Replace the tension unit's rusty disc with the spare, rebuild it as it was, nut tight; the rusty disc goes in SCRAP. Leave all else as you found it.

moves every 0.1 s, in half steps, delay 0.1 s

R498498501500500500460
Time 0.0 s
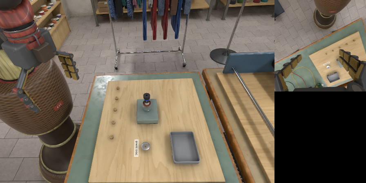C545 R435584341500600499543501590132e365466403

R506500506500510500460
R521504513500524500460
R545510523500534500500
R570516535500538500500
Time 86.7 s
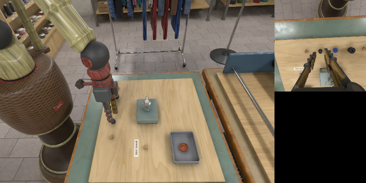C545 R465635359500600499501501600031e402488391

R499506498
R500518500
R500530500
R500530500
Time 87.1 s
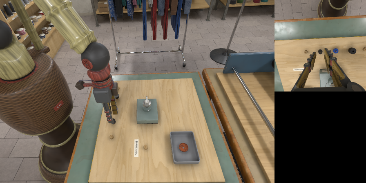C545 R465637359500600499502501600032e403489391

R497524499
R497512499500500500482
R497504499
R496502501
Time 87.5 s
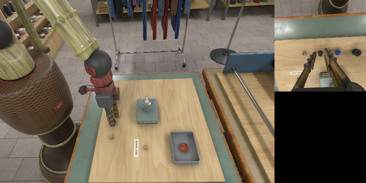C545 R466643359500600499502501600032e406492389

hold
hold
hold
hold
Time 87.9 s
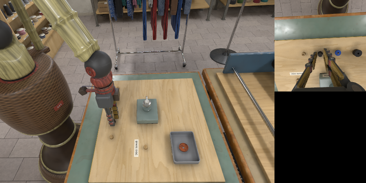C545 R465644359500600499502501600021e406492389

hold
R497482499
R497466499
R503450501
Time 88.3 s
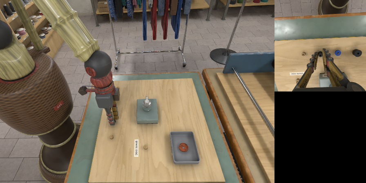C545 R465643359500600499502501600017e406492389

R508442504
R528432510
R549426515
R568432522
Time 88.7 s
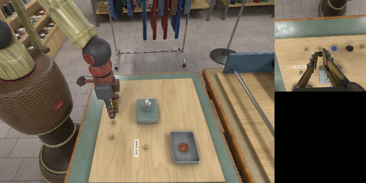C545 R467633360500600499502501600017e402487393

R577442525
R584450528
R585458529
R583468526
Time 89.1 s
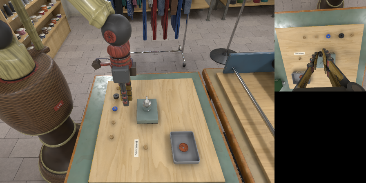C545 R484619366499600499502501600017e406486396

R575480524
R553494517
R531504510
R512506504
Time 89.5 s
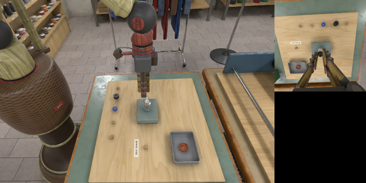C545 R500615371499600499502501600017e414491398

R500500500
hold
hold
hold
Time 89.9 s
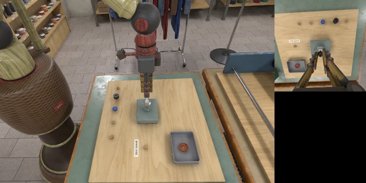C545 R502616371500600499502501600017e415492398

hold
hold
R497498499
hold
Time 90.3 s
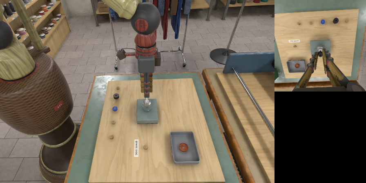C545 R502616371500600499502501600017e415492398

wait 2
R496504498
R496510498
R496512498
R497508499
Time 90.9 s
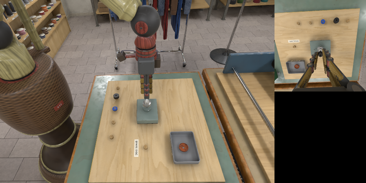C545 R502618371500600499502501600017e416492398

R497504499
hold
hold
hold
hold
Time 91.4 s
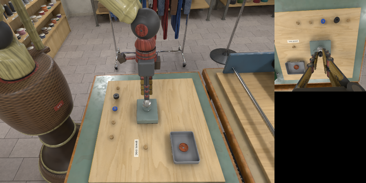C545 R502620371500600499502501600017e417493398

hold
R496494498
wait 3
R497506499
R497514499
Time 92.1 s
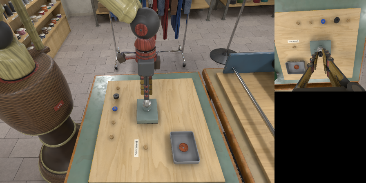C545 R502619371500600499502501600017e416493398

R497522499
R497522499
R497518499
R497510499500500500514
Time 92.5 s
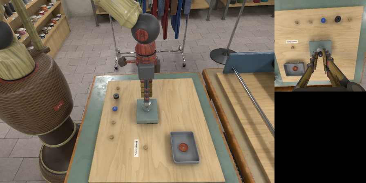C545 R502624371500600499502501600017e418495397

R497504499
hold
hold
hold
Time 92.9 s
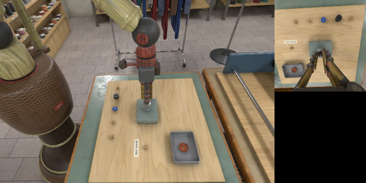C545 R502626371500600499502501600018e419496397

hold
hold
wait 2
R497480499
R497462499
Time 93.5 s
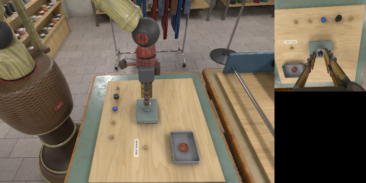C545 R502626371500600499502501600031e419496397

R494444499
R488442501502500499503
R471454503
R445482508500500500500
